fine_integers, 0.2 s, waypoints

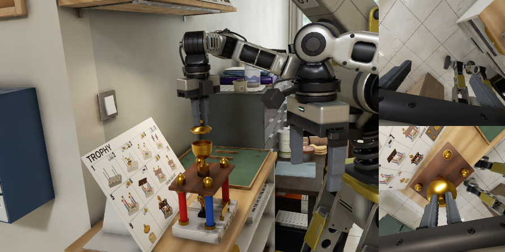R 453 -57 309, 0 -1 -100, -92 -40 1, 14. L 342 344 304, 0 0 -100, 0 -100 0, 110. Base. Camera 629 843 535, -15 -96 -25, -98 17 -6
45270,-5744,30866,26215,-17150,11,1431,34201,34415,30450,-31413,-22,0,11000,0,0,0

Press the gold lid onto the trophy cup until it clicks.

45343,-5121,29166,26266,-17168,13,27,34180,34367,30489,-31414,-23,-1,11000,1,-6,-3
